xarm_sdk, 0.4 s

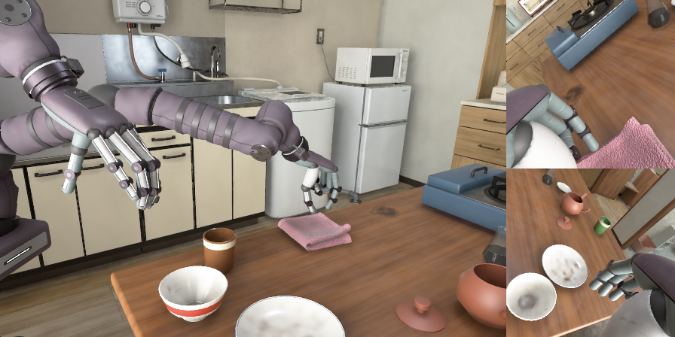R 576 -76 243, 0 0 -100, 100 0 0, 114, tips 15 -24 137, 21 109 141, 4 109 141, -13 110 136, -28 111 118. L 861 346 74, 8 2 -100, -80 -60 -8, 14, tips 15 -20 139, 15 -64 140, 7 -35 80, -9 -32 70, -22 -32 63. Camera 893 -524 442, -22 93 -30, 97 23 1
right.set_servo_cartesian([576.3, -76.2, 243.2, -179.9, 0.1, 90.0])
right.set_gripper_position(850)
right.move_thumb(15.1, -24.4, 137.4)
right.move_index(21.1, 109.2, 140.6)
right.move_middle(3.9, 109.5, 140.5)
right.move_ring(-12.5, 110.0, 135.9)
right.move_little(-28.1, 111.1, 118.1)
left.set_servo_cartesian([861.1, 345.7, 73.8, -175.6, -2.0, -53.3])
left.set_gripper_position(103)
left.move_thumb(14.7, -20.4, 139.3)
left.move_index(14.8, -63.9, 140.3)
left.move_middle(6.9, -34.6, 79.8)
left.move_ring(-8.9, -32.4, 69.6)
left.move_little(-22.2, -31.9, 62.6)

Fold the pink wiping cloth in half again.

right.set_servo_cartesian([576.2, -76.3, 243.3, -180.0, 0.0, 90.1])
left.set_servo_cartesian([842.9, 342.4, 109.5, -175.7, -1.9, -53.3])
left.set_gripper_position(90)
left.move_thumb(14.6, -20.8, 139.3)
left.move_index(14.8, -62.1, 140.1)
left.move_middle(6.9, -34.6, 80.0)
left.move_ring(-8.9, -32.8, 69.6)
left.move_little(-22.2, -31.9, 62.8)
